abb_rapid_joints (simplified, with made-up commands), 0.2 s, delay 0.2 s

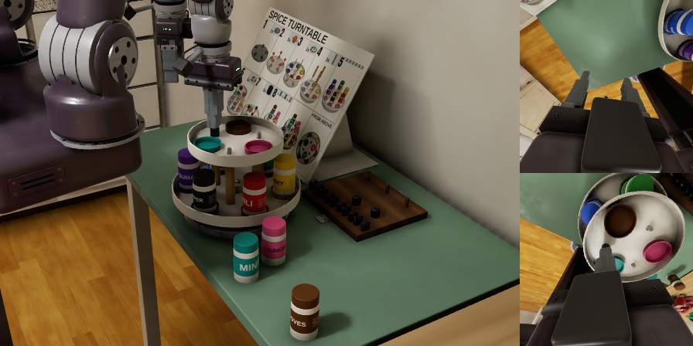R joints -27 17 33 106 0 24 -5, 356 -37 184, 0 0 -100, 53 -85 0, 0. L joints 1 23 21 110 0 26 -43, 410 198 200, 1 0 -100, -67 -74 0, 60. Torso joints 792. Base. Camera -275 -1000 704, 53 69 -48, 79 -61 0
T_ROB_R: MoveAbsJ [-27.3,17.0,33.1,106.2,-0.1,23.6,-4.6], v10, fine, tool0;
T_ROB_R: g_MoveTo 0.0;
T_ROB_L: MoveAbsJ [1.4,22.7,21.1,109.8,0.1,25.9,-43.5], v10, fine, tool0;
T_ROB_L: g_MoveTo 59.6;
Set_torso [791.7];
Set_base [0.0,0.0,0.0];

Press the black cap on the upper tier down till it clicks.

T_ROB_R: MoveAbsJ [-27.3,18.9,33.9,105.2,0.0,22.0,-4.6], v40, fine, tool0;
T_ROB_R: g_MoveTo 0.3;
T_ROB_L: MoveAbsJ [1.4,23.0,21.0,109.5,0.1,26.1,-43.5], v10, fine, tool0;
Set_base [0.1,0.0,0.0];
